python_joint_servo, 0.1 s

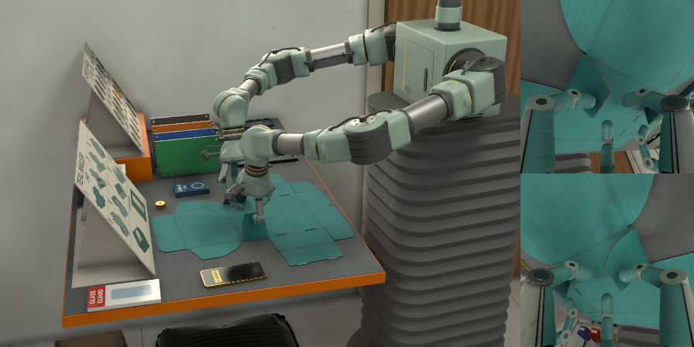R joints 78 26 -90 75 -109 80 -6, 579 -76 54, 0 34 -94, -86 -47 -17, 41, tips 0 -30 133, 23 13 132, -26 15 133. L joints 80 21 -94 73 -105 76 -2, 580 42 54, 0 -34 -94, 87 -47 17, 42, tips 0 30 133, 23 -13 132, -26 -15 133. Torso joints 420. Base. Camera 993 1624 887, -24 -88 -40, -96 28 -3
right.servo_j([1.356, 0.448, -1.565, 1.311, -1.898, 1.390, -0.110])
right.gripper.move(0.041)
right.move_thumb(0.000, -0.030, 0.133)
right.move_index(0.023, 0.013, 0.132)
right.move_middle(-0.026, 0.015, 0.133)
left.servo_j([1.399, 0.371, -1.645, 1.277, -1.835, 1.326, -0.042])
left.gripper.move(0.042)
left.move_thumb(0.000, 0.030, 0.133)
left.move_index(0.023, -0.013, 0.132)
left.move_middle(-0.026, -0.015, 0.133)
torso.move(0.420)
base.move(0.000, 0.000, 0.000)

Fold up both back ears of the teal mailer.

right.servo_j([1.323, 0.405, -1.568, 1.276, -1.915, 1.356, -0.090])
right.gripper.move(0.044)
right.move_index(0.027, 0.015, 0.134)
left.servo_j([1.364, 0.324, -1.648, 1.234, -1.850, 1.294, -0.026])
left.gripper.move(0.045)
left.move_index(0.027, -0.015, 0.133)
